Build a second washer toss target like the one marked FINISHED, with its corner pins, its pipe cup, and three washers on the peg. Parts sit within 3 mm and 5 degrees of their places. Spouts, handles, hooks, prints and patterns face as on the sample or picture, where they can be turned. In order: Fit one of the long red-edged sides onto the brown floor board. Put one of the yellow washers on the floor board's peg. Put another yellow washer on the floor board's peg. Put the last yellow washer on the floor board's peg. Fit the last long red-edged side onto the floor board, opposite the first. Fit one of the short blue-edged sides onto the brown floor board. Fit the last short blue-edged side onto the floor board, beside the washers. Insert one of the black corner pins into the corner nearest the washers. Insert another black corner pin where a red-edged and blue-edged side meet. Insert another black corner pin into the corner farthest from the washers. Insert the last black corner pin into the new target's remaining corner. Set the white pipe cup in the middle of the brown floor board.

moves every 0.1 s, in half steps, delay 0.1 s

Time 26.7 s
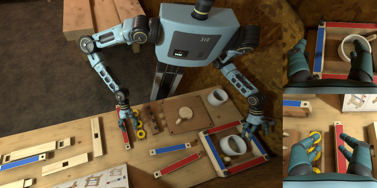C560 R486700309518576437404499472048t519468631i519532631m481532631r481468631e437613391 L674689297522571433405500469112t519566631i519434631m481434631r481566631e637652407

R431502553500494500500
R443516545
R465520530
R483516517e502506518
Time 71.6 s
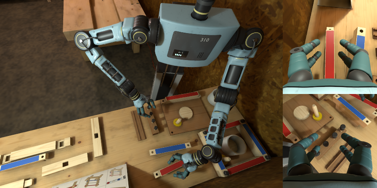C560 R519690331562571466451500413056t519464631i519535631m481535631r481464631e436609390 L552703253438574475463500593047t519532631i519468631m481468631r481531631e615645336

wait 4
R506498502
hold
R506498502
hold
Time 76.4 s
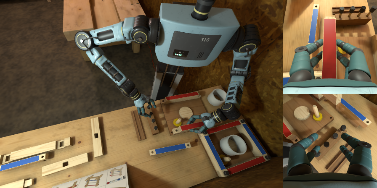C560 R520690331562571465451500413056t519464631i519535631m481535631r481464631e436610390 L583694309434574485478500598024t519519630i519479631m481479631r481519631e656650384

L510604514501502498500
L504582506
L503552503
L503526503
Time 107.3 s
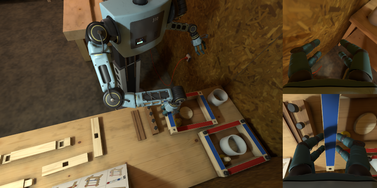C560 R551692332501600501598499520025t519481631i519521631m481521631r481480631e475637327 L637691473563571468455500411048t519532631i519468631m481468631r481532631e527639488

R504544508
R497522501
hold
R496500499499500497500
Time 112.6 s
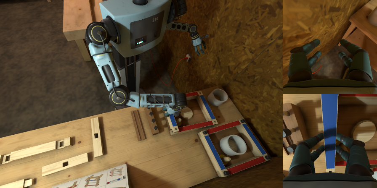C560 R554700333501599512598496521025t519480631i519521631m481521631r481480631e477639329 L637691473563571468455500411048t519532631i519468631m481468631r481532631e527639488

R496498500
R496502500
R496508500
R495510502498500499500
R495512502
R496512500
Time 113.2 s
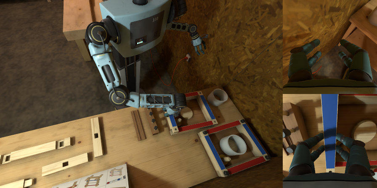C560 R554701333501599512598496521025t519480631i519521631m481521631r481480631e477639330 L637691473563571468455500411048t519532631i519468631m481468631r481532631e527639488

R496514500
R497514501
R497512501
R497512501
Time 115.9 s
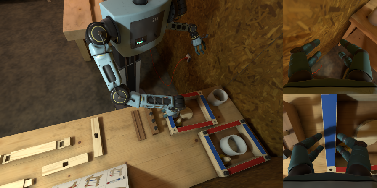C560 R555705333501599512598496518037t519474631i519526631m481526631r481474631e478640331 L637691473563571468455500411048t519532631i519468631m481468631r481532631e527639488

R517442478510538502500
R520454475513544500500
R522466474513546500500
R521474472513548500500
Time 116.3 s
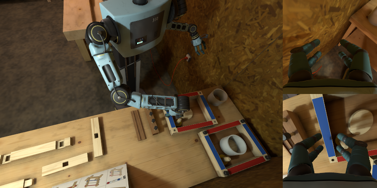C560 R558696329504598518600497494037t519473631i519526631m481526631r481474631e480637330 L637691473563571468455500411048t519532631i519468631m481468631r481532631e527639488

R521480472511548500500
R520486473511550498500
R520490473511550498500
R520492473512550496500
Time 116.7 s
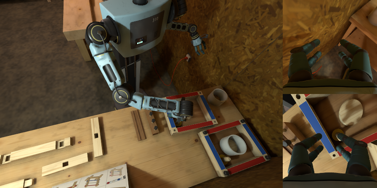C560 R562694324510597523594498465037t519473631i519526631m481526631r481474631e483637330 L637691473563571468455500411048t519532631i519468631m481468631r481532631e527639488

R520494473510548495500
R520496473510548495500
R520498473509548493500
R520500473509550493500
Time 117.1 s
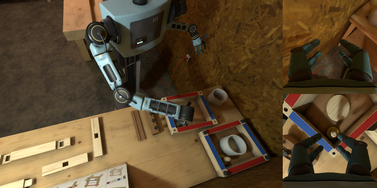C560 R567693320519595525580499440037t519473631i519526631m481526631r481474631e484636331 L637691473563571468455500411048t519532631i519468631m481468631r481532631e527639488

R520500473509550493500
R519502473509550493500
R519504473508548490500e493506502
R520506475506548489500e491508501
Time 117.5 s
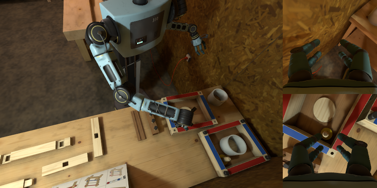C560 R571693315530593523560501420037t519473631i519526631m481526631r481474631e484637332 L637691473563571468455500411048t519532631i519468631m481468631r481532631e527639488

R520508475506550489500
R520512475506550489500
R520520475504548489500
R518530479504542489500
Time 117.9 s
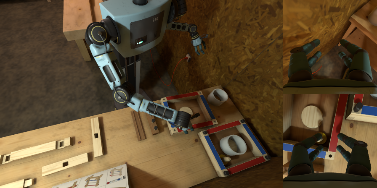C560 R575695311541590516535501406037t519473631i519526631m481526631r481474631e483639333 L637690473563571468455500411048t519532631i519468631m481468631r481532631e527639488

R512536485503530492500
R505536493501518496500
R500526496499508497500
R498514499
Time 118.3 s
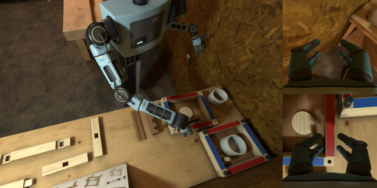C560 R577701308545588511521502402037t519473631i519526631m481526631r481474631e484640335 L637691473563571468455500411048t519532631i519468631m481468631r481532631e527639488

hold
hold
hold
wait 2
R497510501
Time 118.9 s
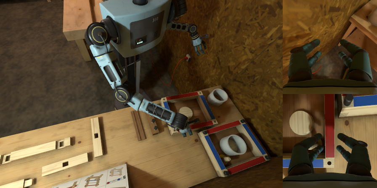C560 R577702309546588511521501402037t519473631i519526631m481526631r481474631e483641335 L637691473563571468455500411048t519532631i519468631m481468631r481532631e527639488

R499522502500498500500
R499532502
R499538502
R498536499
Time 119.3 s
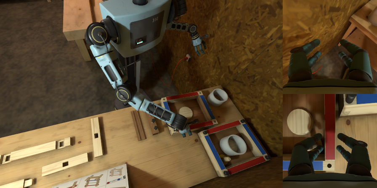C560 R577707309546588511522501402037t519473631i519526631m481526631r481474631e486640336 L637691473563571468455500411048t519532631i519468631m481468631r481532631e527639488

R497532501
R496520500
hold
R497502501
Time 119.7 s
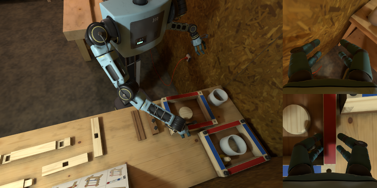C560 R577711309546588511522501402037t519473631i519526631m481526631r481474631e488640337 L637691473563571468455500411048t519532631i519468631m481468631r481532631e527639488

Rt500505500i500495500m500495500r500505500
hold
R498500499t500505500i500495500m500495500r500505500
Rt500505500i500495500m500495500r500505500
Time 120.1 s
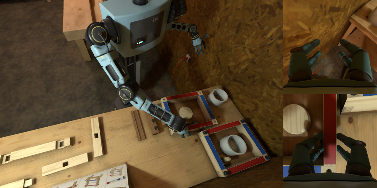C560 R577711309546588511522501402029t519478631i519523631m481523631r481478631e488639337 L637691473563571468455500411048t519532631i519468631m481468631r481532631e527639488

R497500501t499500500i500499500m500499500r500501500
Rt500504499i500493498m500493498r500508498
Rt500509497i500485495m500485495r500515495
Rt500513495i500480492m500480492r500520492
hold
Ri500481493
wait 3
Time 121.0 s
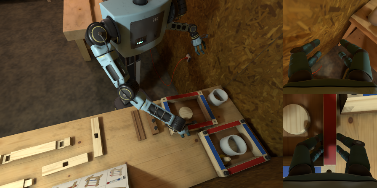C560 R577712309546588511522501402024t518480630i519521631m481521631r481480631e488640338 L637691473563571468455500411048t519532631i519468631m481468631r481532631e527639488

R497498501
R497498503
R496498505500502500500
hold
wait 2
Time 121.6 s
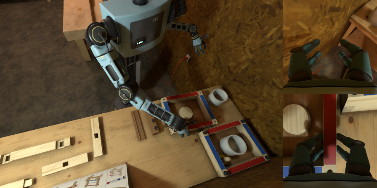C560 R577711309546588511521501402024t518480630i519521631m481521631r481480631e487640338 L637691473563571468455500411048t519532631i519468631m481468631r481532631e527639488

R497498501
hold
hold
Rt500508497i500486495m500486495r500514495
Rt500503500i500495499m500495499r500505499
Rt500499500i500501500m500501500r500499500
Rt500497500i500503500m500503500r500497500
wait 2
R497496501t500499500i500502500m500502500r500497500
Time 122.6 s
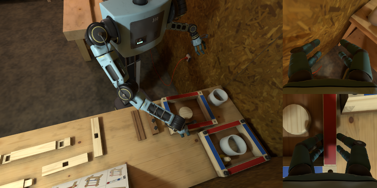C560 R577711310546588511521501402031t518477630i519524631m481524631r481477631e487640338 L637691473563571468455500411048t519532631i519468631m481468631r481532631e527639488

R497480501t500498500
R496460500
R494430498501502498500t500498501i500501500m500501500
R488408498501506498500
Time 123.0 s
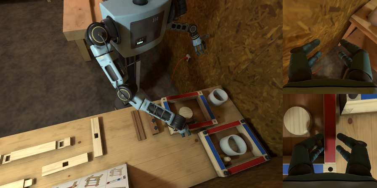C560 R577706309546588511521501402034t518475631i519525631m481525631r481475631e484641337 L637691473563571468455500411048t519532631i519468631m481468631r481532631e527639488

R471412498501520496500
R453430500501534492500t500501500i500499500m500499500r500501500
R441458499502544490500t500505499i500494499m500493499r500507499
R434476499502548490500t500501500i500499500m500499500r500501500e409536515
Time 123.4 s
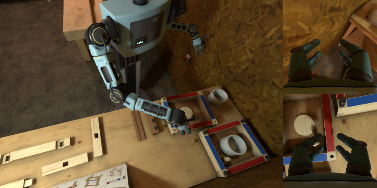C560 R572694309549587505508501400034t518475631i519525631m481525631r481475631e476644335 L637691473563571468455500411048t519532631i519468631m481468631r481532631e527639488

R432490498500548489500t500505499i500493499m500493499r500507499
R432496498500550489500t500499500i500502500m500502500r500498500
R434498499498550489500
R434498499497550490500i500503501m500503501
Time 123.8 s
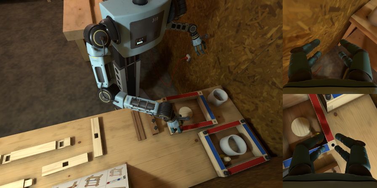C560 R560692308554583488476501403030t518477631i519523630m481522630r481478631e459651340 L637690473563571468455500411048t519532631i519468631m481468631r481532631e527639488

R434498499497550490500
R435500497495550490500
R435500497495550492500
R437500498495548492500
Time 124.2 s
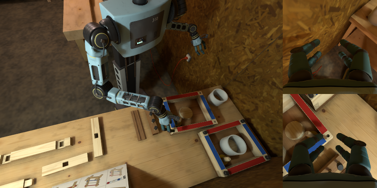C560 R549692307553580471450501414032t518476631i519524631m481524631r481476631e449655349 L637690473563571468455500411048t519532631i519468631m481468631r481532631e527639488

R437500498494550493500
R437500498492550493500
R437500498492550493500e473510560
R439502499491548495500e477508557
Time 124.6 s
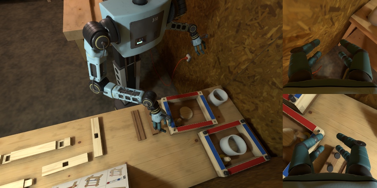C560 R539692307545576454427501431032t518476631i519524631m481524631r481476631e443658359 L637690473563571468455500411048t519532631i519468631m481468631r481532631e527639488

R449506498493540495500
R462508499492530497500
R477508498496520499500
hold
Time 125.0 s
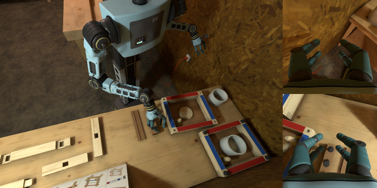C560 R531692306537573443415501447032t518476631i519524631m481524631r481476631e441659366 L637690474563571468455500411048t519532631i519468631m481468631r481532631e527639488

hold
R498502499
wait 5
R500502500
hold
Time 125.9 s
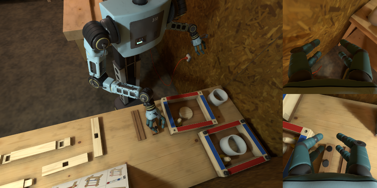C560 R531693306536573442414501448032t518476631i519524631m481524631r481476631e441659367 L637690473563571468455500411048t519532631i519468631m481468631r481532631e527639488

hold
hold
R500508500
R502518501
R501530503
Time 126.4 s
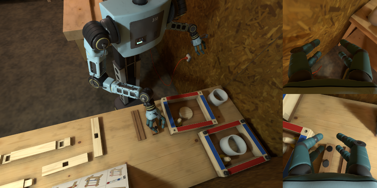C560 R531694306536573442414501448032t518476631i519524631m481524631r481476631e441659367 L637690473563571468455500411048t519532631i519468631m481468631r481532631e527639488

R499538502
R497538501
R498530499t500504501i500495500m500494500r500504501
R500518500
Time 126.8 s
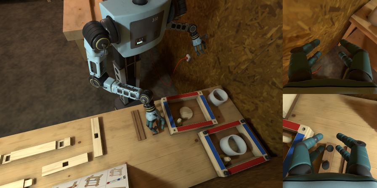C560 R531700306535573442414501448032t518476631i519524631m481524631r481476631e442659368 L637690474563571468455500411048t519532631i519468631m481468631r481532631e527639488

R500510500t500505500i500495500m500494500r500504500
Rt500506500i500495500m500494500r500506500
Rt500506500i500495500m500494500r500506500
R498500499t500506500i500495500m500494500
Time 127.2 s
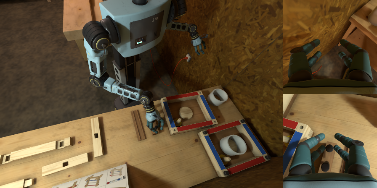C560 R532701306536573442414501448019t518483631i519518631m481517631r481481631e442659369 L637690473563571468455500411048t519532631i519468631m481468631r481532631e527639488

Rt500506500i500495500m500500499r500500499
Rt500506500i500495500m500500499r500500499
Rt500506500i500495500
Rt500506500i500495500
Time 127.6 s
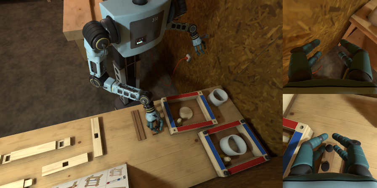C560 R531701307536573442414501448006t518490632i519512631m481517631r481481631e442659368 L637690474563571468455500411048t519532631i519468631m481468631r481532631e527639488

Rt500505500i500495500
Ri500495500
Rt500503498i500496498m500495498r500505498
Rt500503498i500495497m500494498r500506498
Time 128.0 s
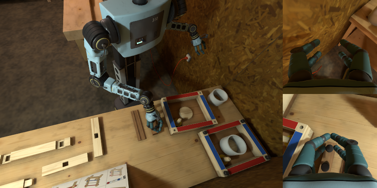C560 R531701306536573442414501448000t518495632i519508632m481517631r481481631e442659368 L637690474563571468455500411048t519532631i519468631m481468631r481532631e527639488

Rt500503498
Ri500496498
hold
R498490499
R498474499e495498492
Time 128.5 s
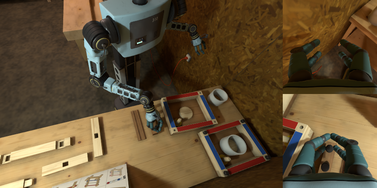C560 R531701306536573442414501448000t518495631i519508631m481516631r481482631e442659368 L637690473563571468455500411048t519532631i519468631m481468631r481532631e527639488

R498446499e496498488
R501416498e501498485
R520400497e527502480
R554404492t500502499
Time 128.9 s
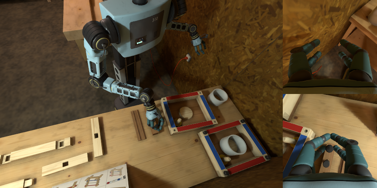C560 R532689306536573442414501448000t518495631i519508631m481516631r481482631e442659366 L637690473563571468455500411048t519532631i519468631m481468631r481532631e527639488

R591424489
R618448486502500501500
R626472487
R619490489i500497499
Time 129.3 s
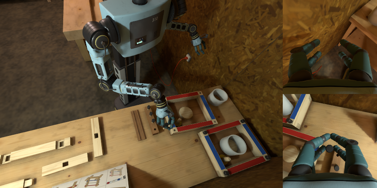C560 R550679304535574443414501449000t518495631i519508631m481516631r481482631e461659361 L637690473563571468455500411048t519532631i519468631m481468631r481532631e527639488

R591506491i500497499
R553518496501498498500i500497499e543488486
R522520498i500497498
hold
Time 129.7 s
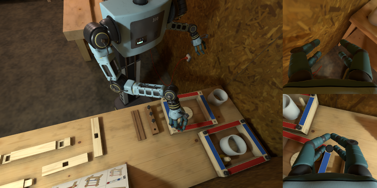C560 R562681303535574443414501448000t518495631i519508631m481516631r481482631e472657359 L637691473563571468455500411048t519532631i519468631m481468631r481532631e527639488

R498506499
hold
hold
hold
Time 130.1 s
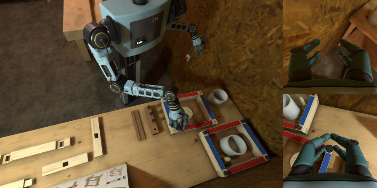C560 R562682303536574443415501448000t518495631i519508630m481516631r481482631e471657359 L637691473563571468455500411048t519532631i519468631m481468631r481532631e527639488

hold
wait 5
R496504499
R496510499499500502500
R496514499
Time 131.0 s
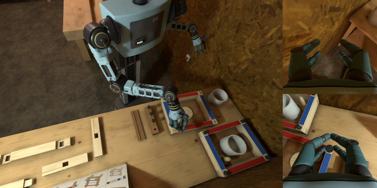C560 R562683303536574443415501448000t518495631i519508630m481516631r481482631e471657359 L637691473563571468455500411048t519532631i519468631m481468631r481532631e527639488

R497516501
R497514501
R497514501
hold
